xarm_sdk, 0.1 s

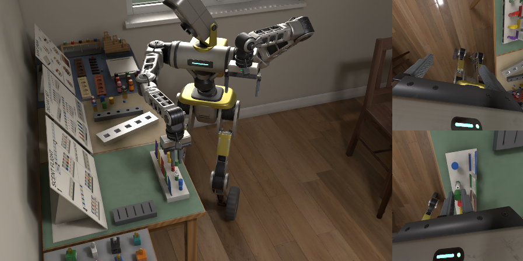R 574 13 924, 4 2 -100, 60 -80 0, 17. L 338 221 1135, 0 0 -100, 0 -100 0, 110. Base. Camera 1785 380 2015, -78 -19 -60, -23 97 0
right.set_servo_cartesian([574.0, 13.4, 923.8, 179.8, -2.4, 36.9])
right.set_gripper_position(128)
left.set_servo_cartesian([337.6, 221.5, 1135.5, -180.0, 0.0, 0.1])
left.set_gripper_position(850)
base.move(0.0, 0.0, 0.0)

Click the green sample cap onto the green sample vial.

right.set_servo_cartesian([573.9, 13.2, 923.8, 179.9, -2.4, 36.9])
right.set_gripper_position(0)
left.set_servo_cartesian([337.6, 221.5, 1135.4, -180.0, 0.0, 0.1])
